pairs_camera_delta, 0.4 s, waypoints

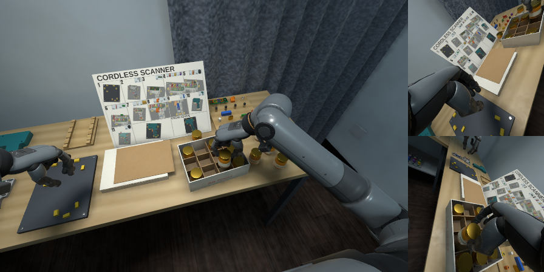R 72 56 610, 1 67 74, -95 -23 22, 20, tips 17 22 123, 26 72 124, 6 45 64, -14 43 56. L -390 111 505, 0 69 73, -29 69 -66, 20, tips 16 -29 123, 25 -65 125, 6 -65 125, -13 -40 67. Base. Camera 612, 0 -67 -74

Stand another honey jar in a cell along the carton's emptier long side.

R: position x=+3 y=+33 z=+35 rotation rx=+0.0 ry=+0.0 rz=+0.1 grip=-15 thumb thumb_x=+5 thumb_y=+25 thumb_z=-7 index index_x=-2 index_y=-24 index_z=-8 middle middle_x=+0 middle_y=+0 middle_z=+0 ring ring_x=+0 ring_y=+0 ring_z=+0 | L: position x=+0 y=+0 z=+0 grip=-1 thumb thumb_x=+0 thumb_y=+0 thumb_z=+0 index index_x=+0 index_y=+0 index_z=+0 middle middle_x=+0 middle_y=+0 middle_z=+0 ring ring_x=+0 ring_y=+0 ring_z=+0 | base forward=+0 left=+0 turn_left=+0.0
